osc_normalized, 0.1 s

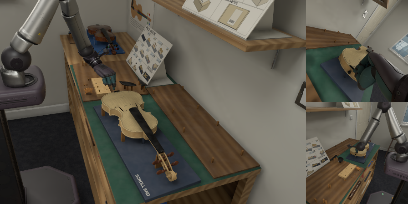R 478 -25 117, 22 -26 -94, 40 -86 33, 0, tips 21 45 81, 17 48 125, 6 44 74, -10 40 66, -23 39 60. Base. Camera 150 -1195 775, 37 77 -52, 92 -39 8

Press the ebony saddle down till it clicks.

[0.007, -0.006, 0.007, -0.001, 0.001, 0.100, 1.00, 0.000, 0.000, 0.000, 0.000, 0.000, 0.000, 0.000, 0.000, 0.000, 0.000, 0.000, 0.000, 0.000, 0.000, 0.000, 0.000, 0.000, 0.000]
